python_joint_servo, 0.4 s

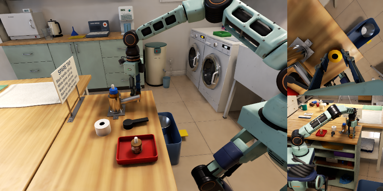R joints 76 56 51 76 -44 68 -164, 429 -439 807, 0 2 -100, -61 -79 -1, 49. Torso joints 241. Base. Camera 563 258 1206, -21 -84 -50, -96 27 -4
arm.servo_j([1.333, 0.985, 0.888, 1.331, -0.760, 1.190, -2.869])
arm.gripper.move(0.049)
torso.move(0.241)
base.move(0.000, 0.000, 0.000)

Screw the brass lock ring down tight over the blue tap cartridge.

arm.servo_j([1.337, 0.949, 0.909, 1.308, -0.733, 1.243, -2.895])
arm.gripper.move(0.039)
